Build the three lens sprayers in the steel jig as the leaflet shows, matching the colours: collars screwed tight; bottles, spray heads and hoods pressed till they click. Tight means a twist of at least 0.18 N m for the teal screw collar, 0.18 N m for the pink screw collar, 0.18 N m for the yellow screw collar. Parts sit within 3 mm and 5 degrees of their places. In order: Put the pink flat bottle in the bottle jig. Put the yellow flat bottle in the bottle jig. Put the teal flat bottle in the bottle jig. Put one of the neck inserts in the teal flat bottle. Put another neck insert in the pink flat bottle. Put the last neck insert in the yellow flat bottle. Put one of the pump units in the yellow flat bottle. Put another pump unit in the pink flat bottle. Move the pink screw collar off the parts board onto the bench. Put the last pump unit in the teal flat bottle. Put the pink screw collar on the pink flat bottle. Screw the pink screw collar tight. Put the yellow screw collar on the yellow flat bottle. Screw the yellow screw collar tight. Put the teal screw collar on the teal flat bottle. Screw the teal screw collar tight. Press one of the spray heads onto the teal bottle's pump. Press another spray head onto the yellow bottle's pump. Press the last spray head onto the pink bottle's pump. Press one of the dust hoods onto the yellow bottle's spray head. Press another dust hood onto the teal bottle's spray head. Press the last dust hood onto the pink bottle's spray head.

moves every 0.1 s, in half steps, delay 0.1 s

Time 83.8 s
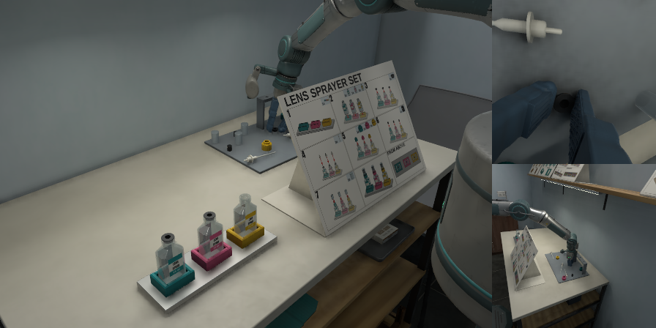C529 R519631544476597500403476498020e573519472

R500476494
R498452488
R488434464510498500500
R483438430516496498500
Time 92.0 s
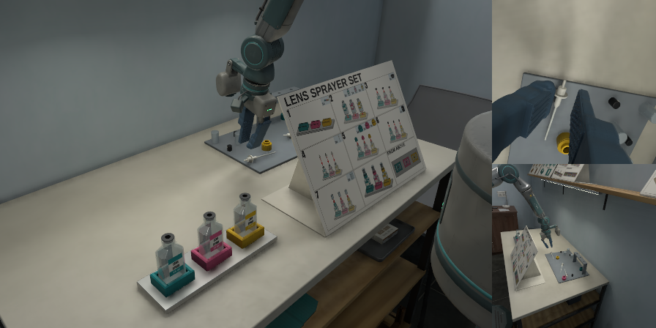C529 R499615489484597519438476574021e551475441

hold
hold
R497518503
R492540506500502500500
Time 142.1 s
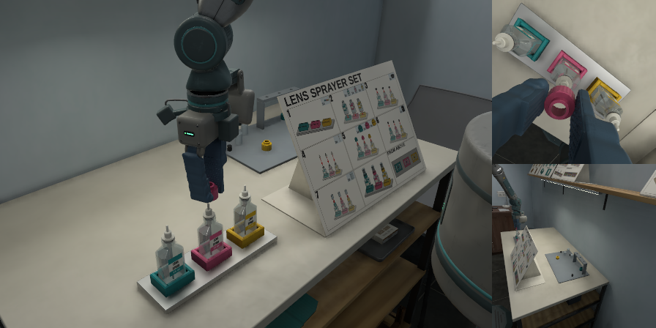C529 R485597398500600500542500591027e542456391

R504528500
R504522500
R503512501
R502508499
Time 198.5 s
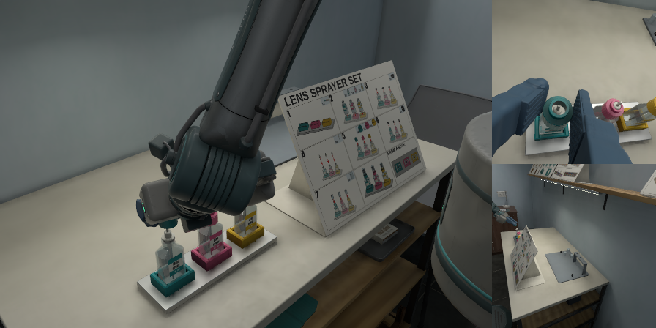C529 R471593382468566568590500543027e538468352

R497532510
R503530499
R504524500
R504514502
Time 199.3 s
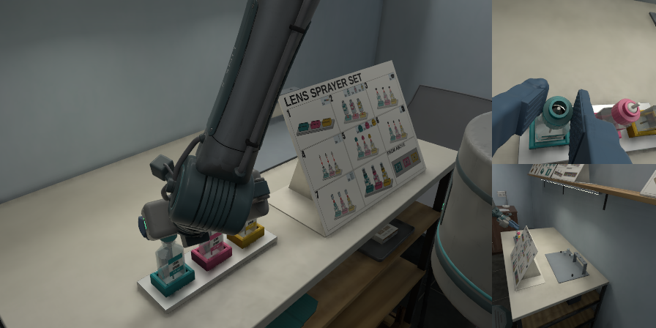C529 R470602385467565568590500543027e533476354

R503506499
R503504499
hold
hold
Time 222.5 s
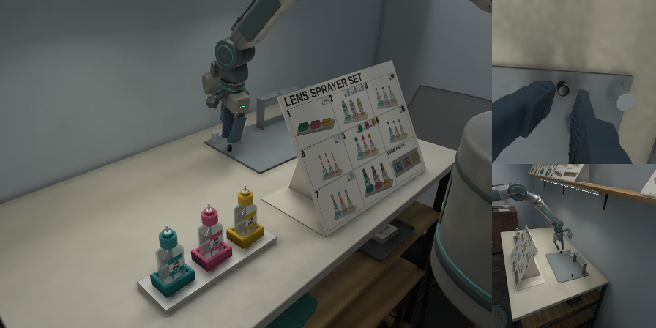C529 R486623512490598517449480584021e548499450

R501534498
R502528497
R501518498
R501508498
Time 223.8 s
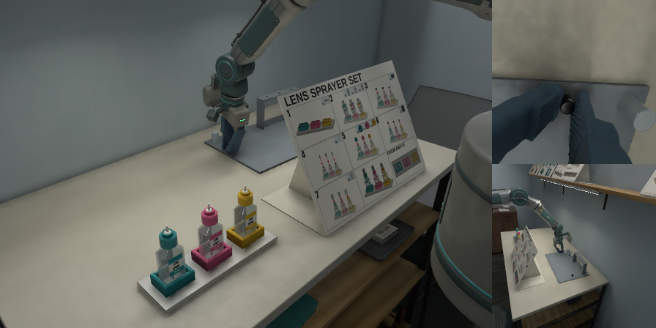C529 R486631512489598518449479584013e546506450

R501450487
R494434455498500499500
R491440418
R485450389497500498500
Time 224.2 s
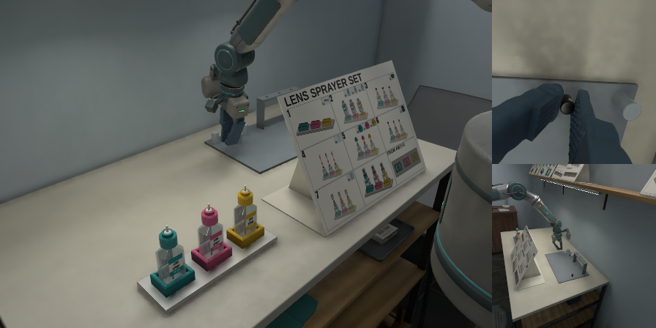C529 R485622506489598518449479584013e547498448

R485460377
R485466372497500498500
R485466372495500497500
R485466372
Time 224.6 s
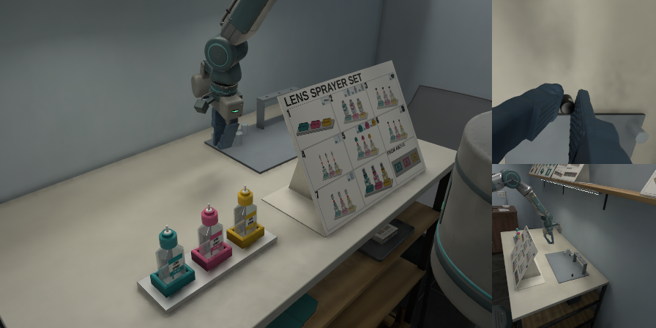C529 R482614482490598517449480584013e543483436

R487468373
R487468373497500498500
R484466374495500497500
R484466374
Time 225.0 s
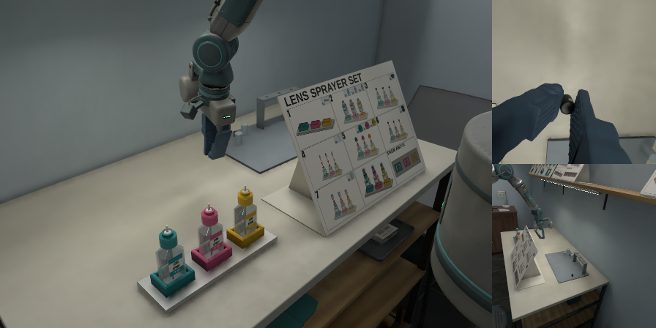C529 R478607453492599515449483584013e540470418

R486466375497500498500
R487466373497500498500
R487466373
R486468375497500498500
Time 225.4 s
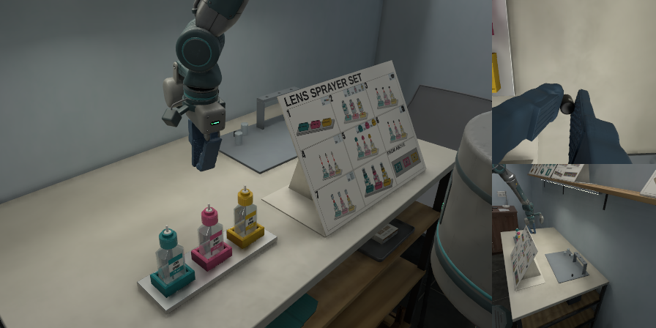C529 R476601431493599514449485585013e539465407

R486466375496500500500
R486466375494500499500
R486466375
R486468378497500498500
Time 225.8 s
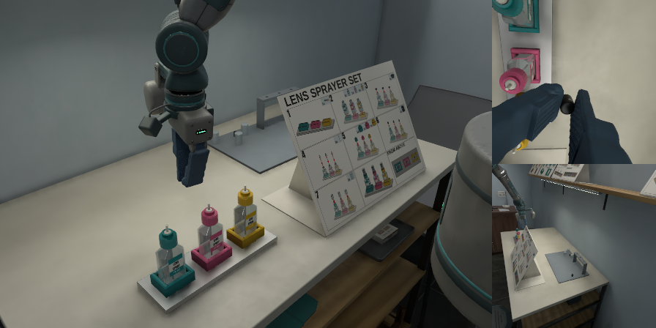C529 R472595406493599511449487585013e539460393

R487470388497500498500
R491474413
R494482440
R499488467
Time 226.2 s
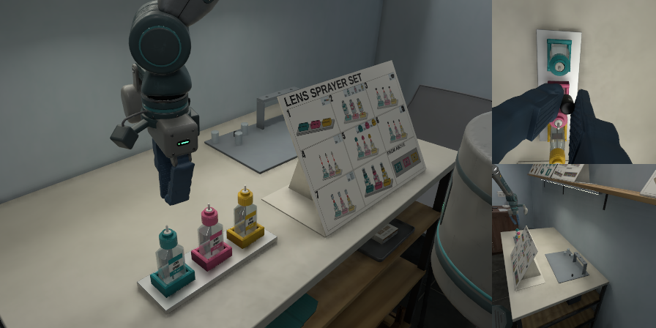C529 R470590385495599510449488585013e540458381

R501494482498500499500
R502496492
hold
hold
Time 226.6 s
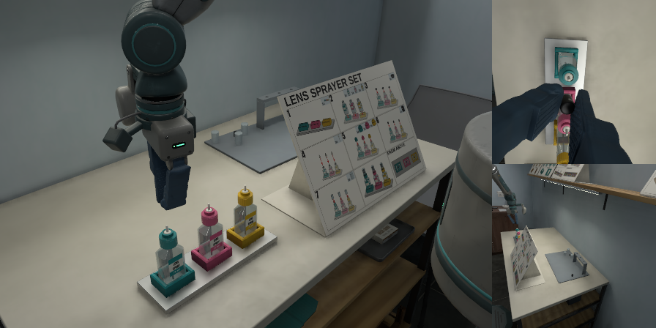C529 R469589381495599510449489585013e540458378

hold
hold
hold
R503496502
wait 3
R494518499504500505500
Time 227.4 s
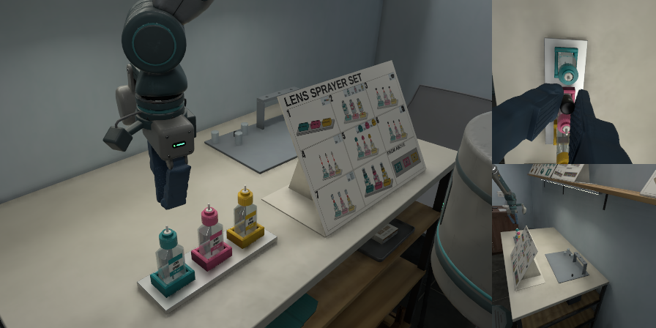C529 R469589382495599510449489585013e540458378

R486538496511500509500
R488548497510500506500
R494538499507500504500
R502528501
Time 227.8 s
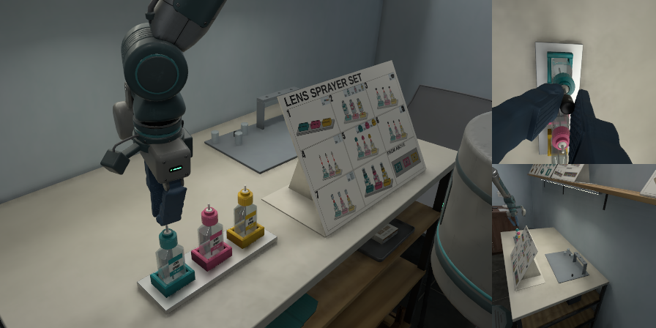C529 R467597381492599515449483585013e537462376

R504522500
R503516499
R503514499
R503514499
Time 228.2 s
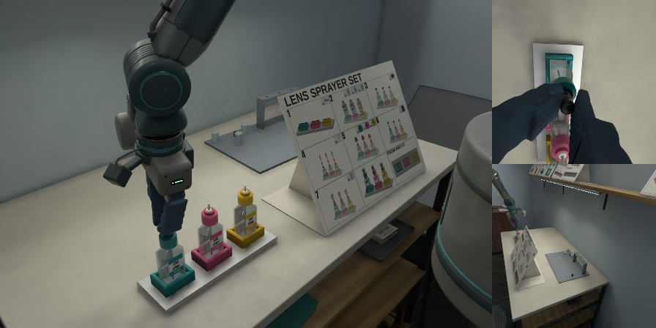C529 R467600381491598516450482584013e535465376

hold
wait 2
R503498499
R503494499
R503492499
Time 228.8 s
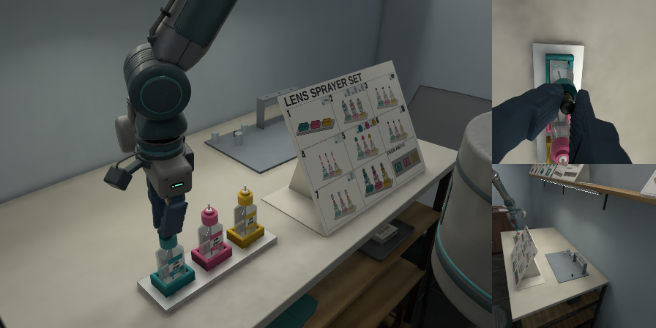C529 R467601381491598516450482584013e535466376

hold
hold
R502494501
R502496501499500502510
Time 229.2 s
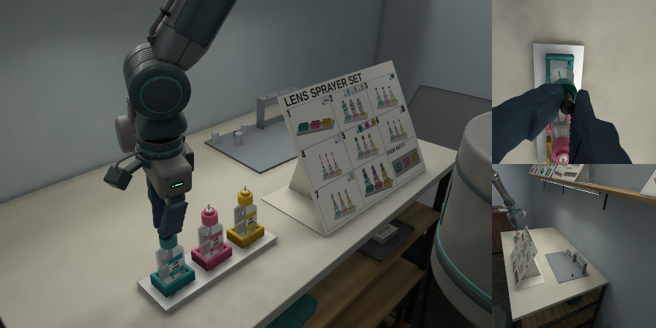C529 R467601381491598516450482584013e535466376

R502496501500500500508
R502496501500500500500
hold
hold
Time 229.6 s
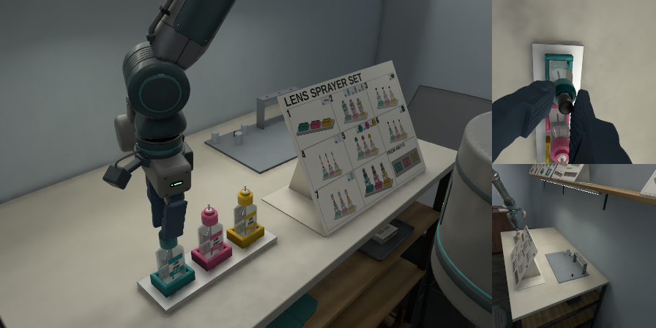C529 R466601381491598516449482584021e535466376

hold
R502492504
R501472505
R506452513
R521450547500504500500
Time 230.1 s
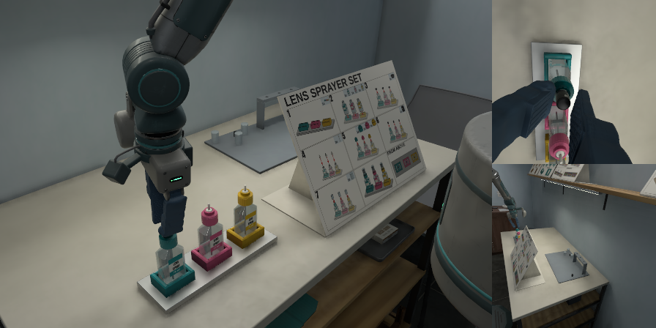C529 R466598382491598515450482584021e535465376

R534468588500508500500
R543490617500510500500
R546506627500510500500
R547512628500510500500
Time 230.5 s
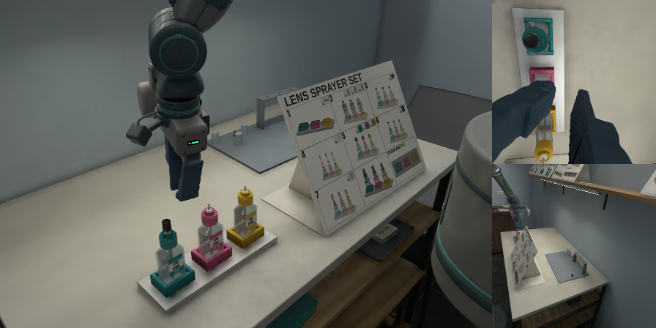C529 R473593400492598516454482587021e540458385

R548514626502510501500
R549514627503510499500
R549514627503510499500
R547514629503510499500
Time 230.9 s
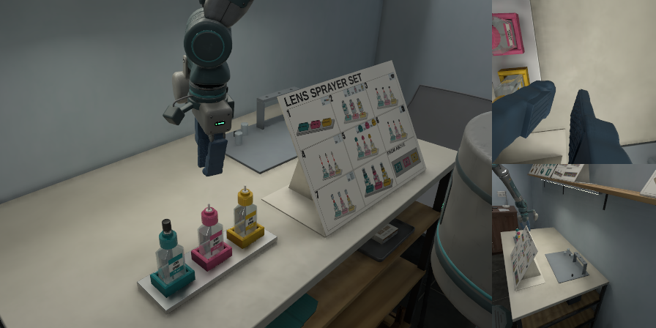C529 R483597429493598516461482590021e543458403

R548514627502510501500
R549514628502510501500
R549512627502510501500
R552512626502510501500
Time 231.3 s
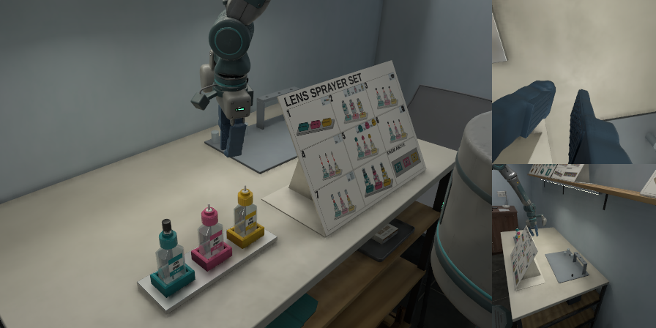C529 R491600452494598517466482592021e546460415

R554514625502512501500
R560514623502512501500
R563514622502510501500
R569514617502510501500
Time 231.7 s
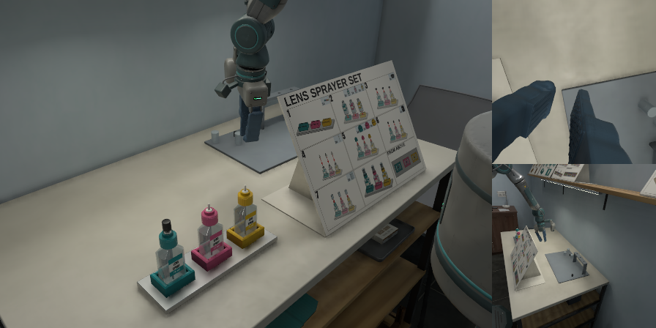C529 R502604477495598517474482595021e551464430

R570512616504510499500
R575514613504510499500
R574512614502510500500
R576514612502510500500
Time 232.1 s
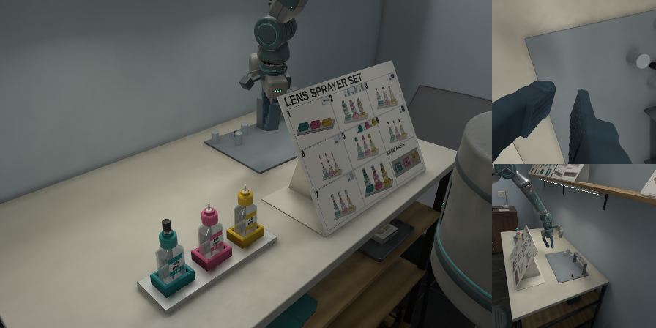C529 R516607501497598519480481596021e559469444

R576512613502510500500
R578514609502512500500
R577514612504512501500
R576514609504510501500
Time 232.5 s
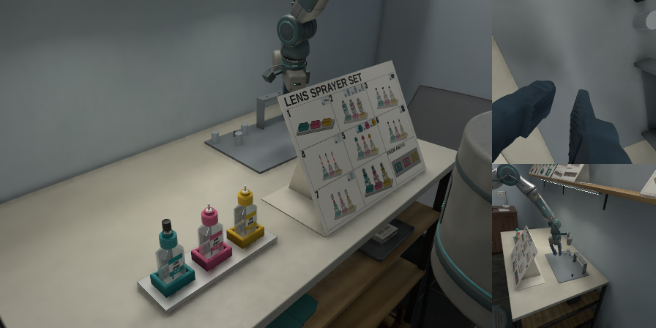C529 R531610524497598519488481597021e568476456

R574514609502510498500
R574512608502510498500
R570512602504510500500
R557510580504508500500
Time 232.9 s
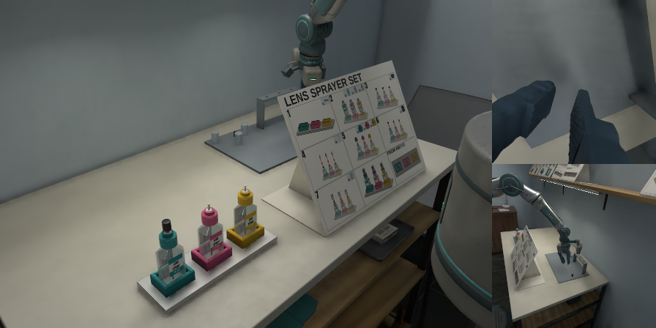C529 R546614546499598519494481598021e577487467

R541506556
R521502531502502500500
R512498516502502500500
hold
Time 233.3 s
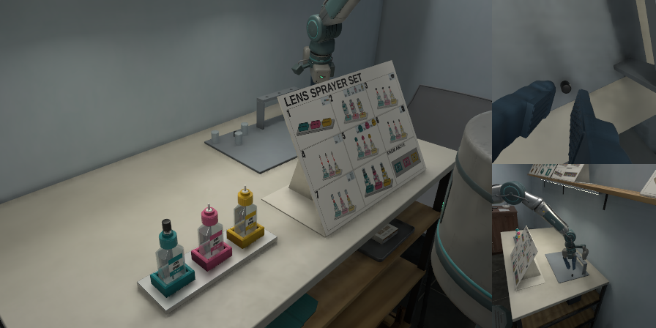C529 R554615558499598520498480598021e583496473

hold
hold
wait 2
R498496496
R496496494
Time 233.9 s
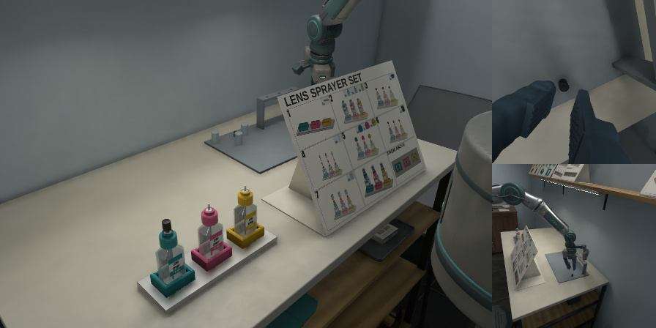C529 R554615558499598521498479598021e584496473

hold
hold
hold
R504516502
R506536508
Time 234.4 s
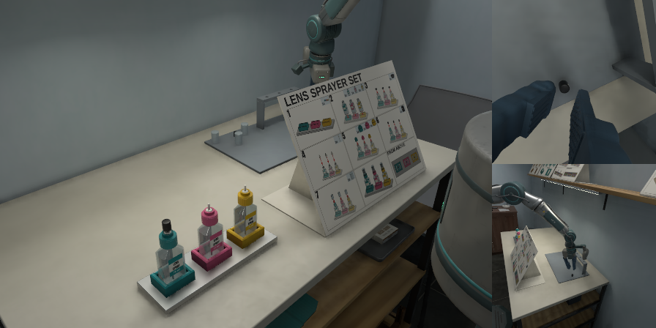C529 R554615558499598521498479598021e583495473

R508548510
R506544506
R504538500
R500534498
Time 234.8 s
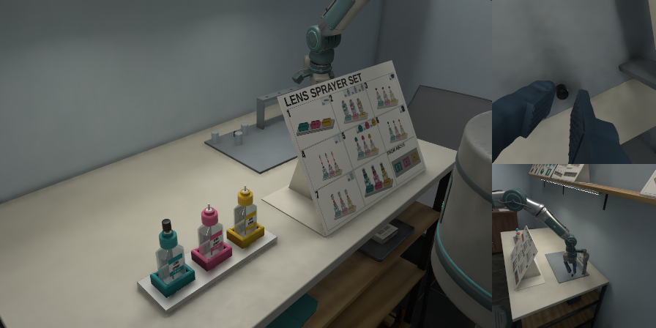C529 R555624560500598520498480598021e583504475

R500526496
R500518496
R500508496
hold
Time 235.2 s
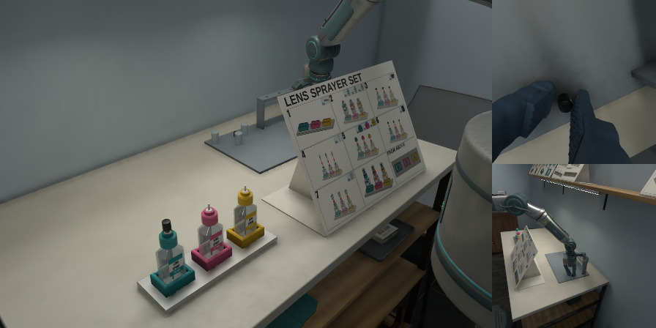C529 R555630560499598520498480598021e583509476

hold
R500496498500500500486
hold
hold
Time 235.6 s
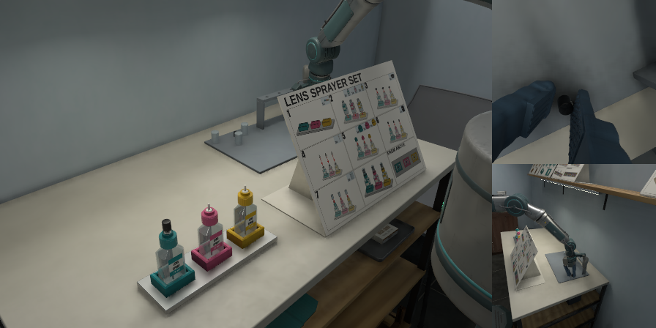C529 R555631560499598521498479598016e583510476

R502496496
hold
hold
hold
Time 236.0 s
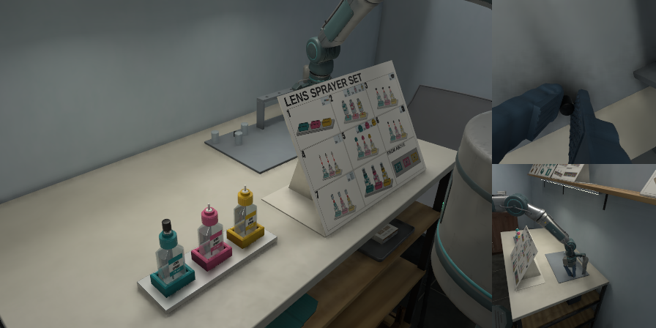C529 R555631560499598520498480598013e583509476

R498472496502498500500
R492448488502492498500
R471432463504470492500
R451438432507446484500
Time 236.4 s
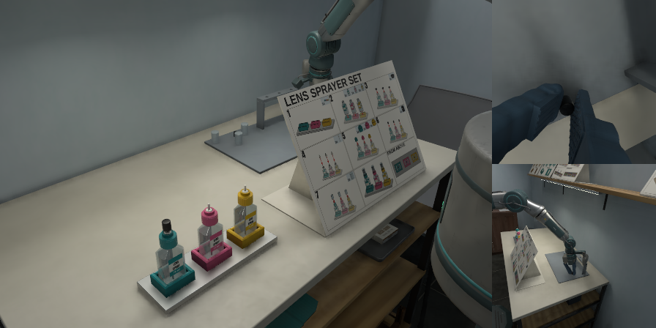C529 R554624559499598522494478597013e583504475

R433446409508434481500
R428454398506436481500
R428462392502448482500
R430466391501462485500
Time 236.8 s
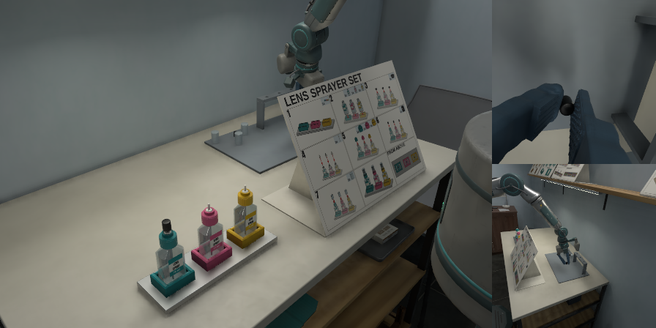C529 R541615541501596527450477584013e575487466

R432466387497480489500
R435468386493496493500
R439468384490514497500
R440470382488526499500
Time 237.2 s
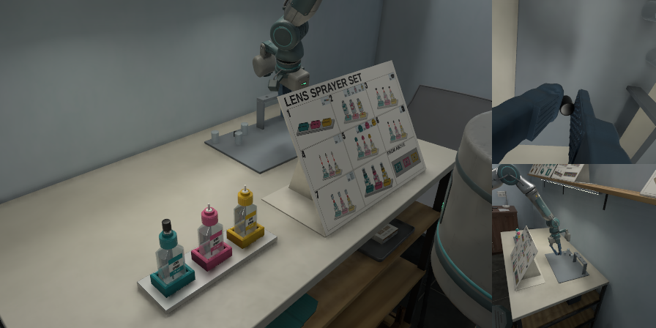C529 R527608518505596526439482577013e565475454

R444468381489534502500
R445468381492538502500
R448468378494538503500
R451470378496538503500
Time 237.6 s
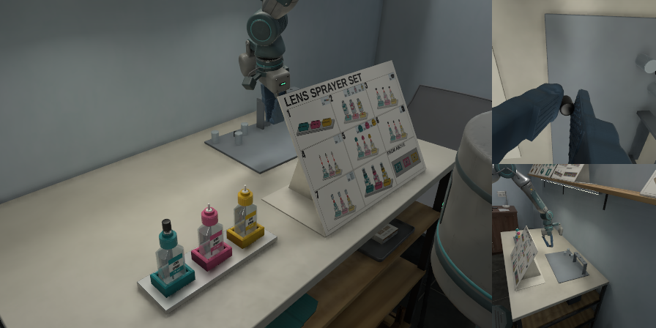C529 R516602495509598519459486590013e557468442

R453468378498538506500
R458468377498536506500
R461466375500530506500
R467470374501524506500
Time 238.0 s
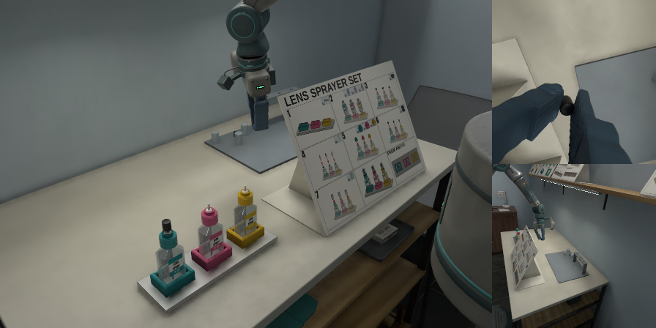C529 R507596470510598516482485597013e552461428

R473472373499514508500
R479476371497504508500
R487480368493492507500
R493484367491482507500
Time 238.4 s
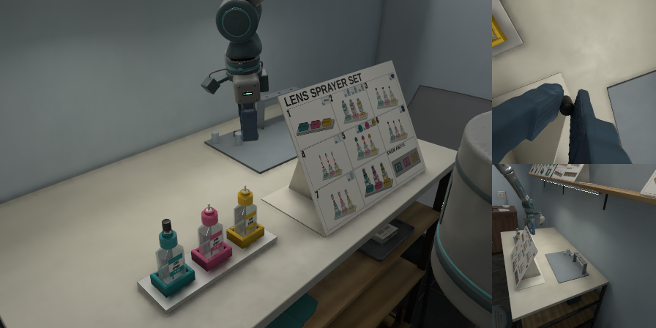C529 R501591444506598517490484598013e551453413

R499486371491474507500
R501488379491468507500
R503492403493472505500
R503494433495478505500
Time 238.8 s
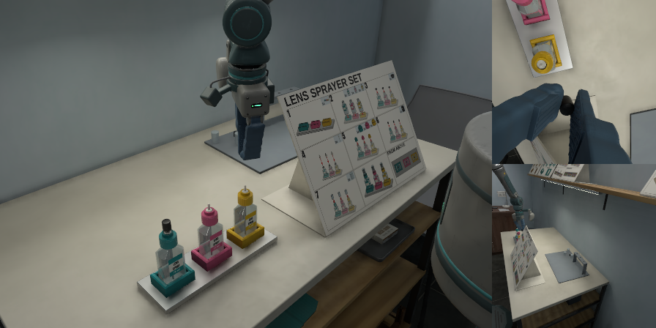C529 R500589419499599513472488595013e553447399

R504496461495486503500
R503496480
R503498493497498501500
hold
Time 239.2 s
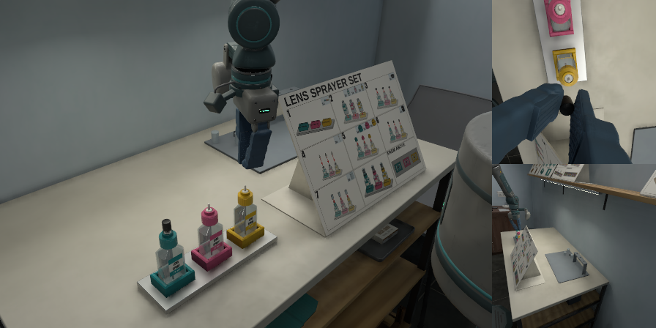C529 R501589411497599510464489593013e554445395

hold
R503496499
hold
hold
hold
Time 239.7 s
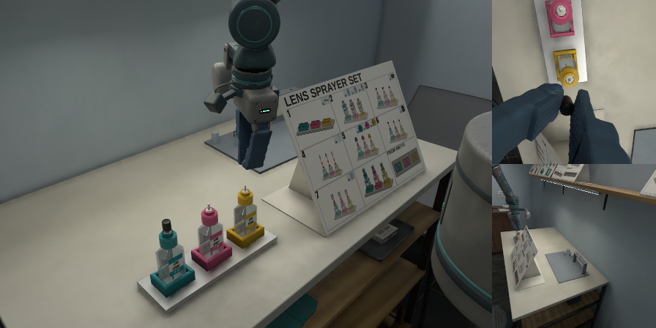C529 R501589411496599510464489593013e554445395

R505498504
hold
R506498502
hold
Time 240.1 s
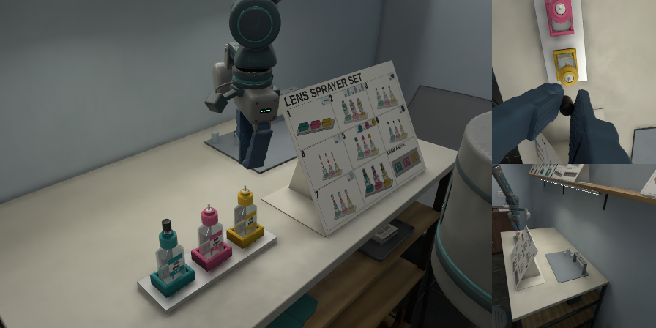C529 R501589412496599510464489593013e554445395

hold
hold
R500498500498482499500
R500498500496460499500
R500498500494432498500
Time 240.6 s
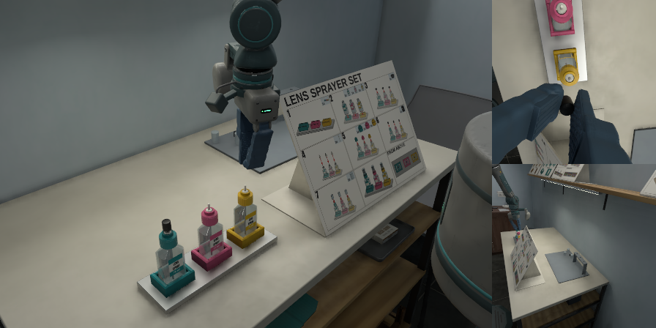C529 R501589412496599509460490591013e554445395

R498496499494414499500
R498496499494404501500
R497496500494402503500
R499498498495400503500
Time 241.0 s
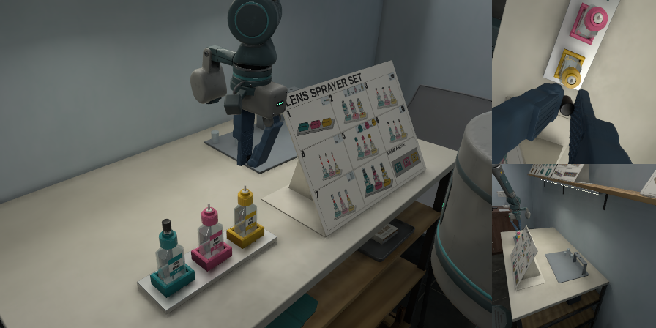C529 R500589412494600503418493557013e555445397

R497498499496400506500
R498498499496400509500
R498496498497400510500
R498496500497400512500
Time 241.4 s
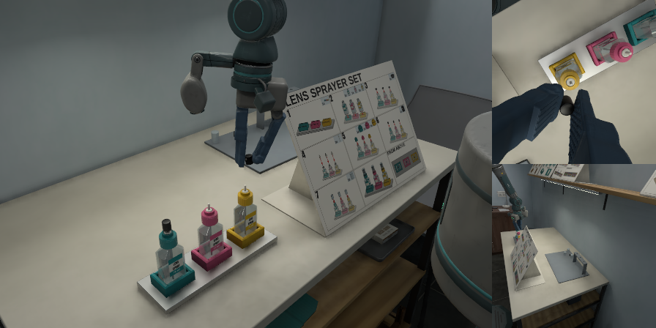C529 R499589411491599495401490492013e555445400

R498496499499406512500
R498496499499424513500
R498496499499444509500
R500498500500466506500
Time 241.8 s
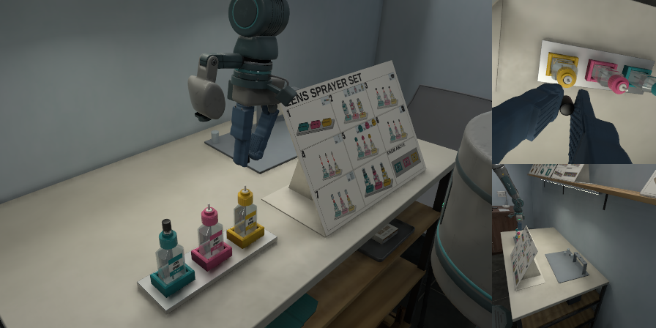C529 R498589411488598487426483435013e555446403

R503498500500482503500
hold
hold
hold
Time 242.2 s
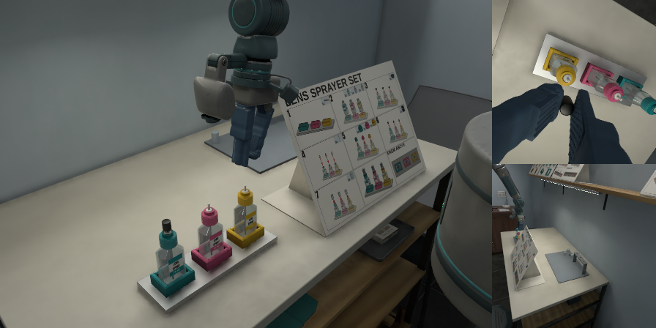C529 R498589411488598485438481424013e555446404

R504518489
R505538481498500501500
R505548481
R502540490
